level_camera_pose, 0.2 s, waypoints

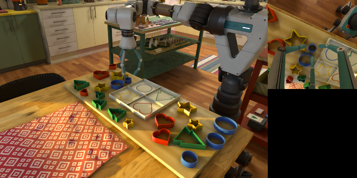R -27 439 926, 0 100 0, 59 0 -80, 55, tips 0 -34 199, 29 17 199, -29 17 199. Base. Camera 503, 0 50 87, 100 -1 0
R493610482500600500559500420055t500500500i500500500m500500500 B500500500

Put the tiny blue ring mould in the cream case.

R493611481500600500559500419058t500498500i501501500m499501500
